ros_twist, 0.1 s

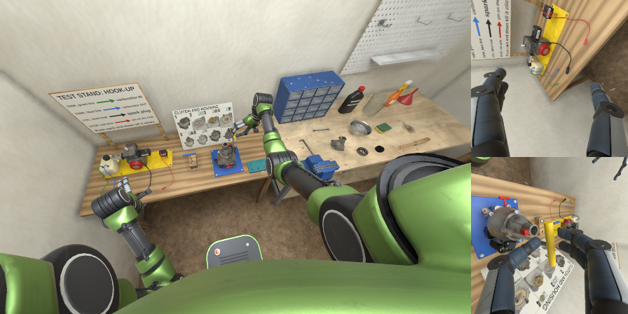R 670 -133 1145, -11 80 -59, -8 58 81, 26, tips 0 -22 145, 12 21 147, -12 21 147. L 426 385 1147, 69 33 -65, -58 -28 -76, 126, tips 0 75 145, 12 -74 147, -12 -74 147. Base. Head -12 58. Camera 102 -14 1833, 52 -11 -85, -21 -98 0

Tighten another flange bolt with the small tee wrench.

right_twist: {linear: {x: -0.005, y: 0.003, z: -0.001}, angular: {x: 0.00, y: 0.00, z: 0.00}}
right_gripper: {position: 0.026}
right_thumb: {thumb_x: 0.000, thumb_y: 0.000, thumb_z: 0.000}
right_index: {index_x: 0.000, index_y: 0.000, index_z: 0.000}
right_middle: {middle_x: 0.000, middle_y: 0.000, middle_z: 0.000}
left_twist: {linear: {x: 0.000, y: 0.000, z: 0.000}, angular: {x: 0.00, y: 0.00, z: 0.00}}
left_gripper: {position: 0.126}
left_thumb: {thumb_x: 0.000, thumb_y: 0.000, thumb_z: 0.000}
left_index: {index_x: 0.000, index_y: 0.000, index_z: 0.000}
left_middle: {middle_x: 0.000, middle_y: 0.000, middle_z: 0.000}
cmd_vel: {linear: {x: 0.000, y: 0.000}, angular: {z: 0.00}}
head: {pan: 0.00, tilt: 0.00}
